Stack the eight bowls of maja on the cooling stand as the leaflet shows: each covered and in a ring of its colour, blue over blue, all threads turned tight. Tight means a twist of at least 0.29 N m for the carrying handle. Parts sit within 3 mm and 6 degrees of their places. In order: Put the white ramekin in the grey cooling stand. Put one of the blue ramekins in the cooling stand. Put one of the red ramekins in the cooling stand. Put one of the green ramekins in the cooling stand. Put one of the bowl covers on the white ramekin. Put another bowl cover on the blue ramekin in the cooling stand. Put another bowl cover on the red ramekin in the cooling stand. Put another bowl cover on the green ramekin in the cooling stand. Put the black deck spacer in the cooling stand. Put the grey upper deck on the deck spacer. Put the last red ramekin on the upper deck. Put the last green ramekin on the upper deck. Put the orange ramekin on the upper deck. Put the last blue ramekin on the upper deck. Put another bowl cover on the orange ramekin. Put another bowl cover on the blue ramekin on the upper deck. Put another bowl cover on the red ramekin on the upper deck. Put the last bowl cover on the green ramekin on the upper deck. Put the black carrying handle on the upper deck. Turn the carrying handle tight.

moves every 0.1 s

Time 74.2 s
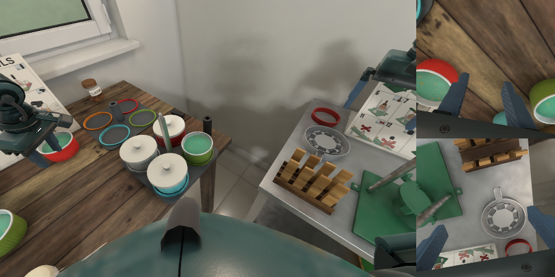C548 R597565326500600501421500562110e631535264 L387597319480598501498500400045e369537250

L448504471500493504500
L449504471500493504500
L449504471499493504500
L449504471499493504500
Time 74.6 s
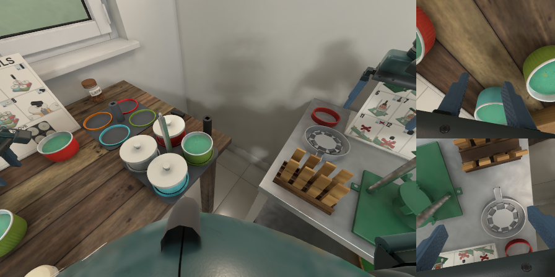C547 R597565326500600501421500562110e631535264 L366599306475597498508500400045e366538234

L448504471499493504500
L449503470500494504500
L449503471500494504500e501504475
L449503471499493504500e502504480
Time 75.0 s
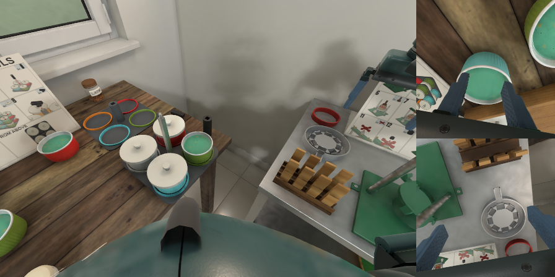C547 R597564326500600501421500562110e631535264 L344600294470595495517501401045e366539223

L448504471499493505500e502504484
L448503471499493505500e503502486
L449504470499493504500e502501490
L449504470499493504500e502500494
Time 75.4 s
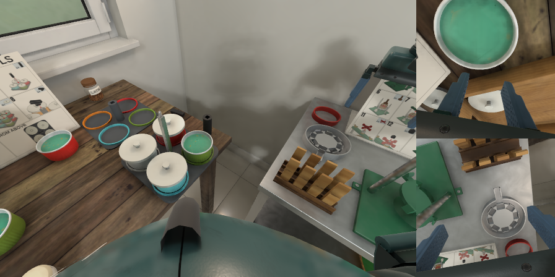C548 R597563326500600501421500562110e631535264 L326601283466594491526500403045e366539217

L449504470499493504500e501500498
L450503471499493504500e501500502
L451503472499494504500e499500507
L460507477499495503500e499500510
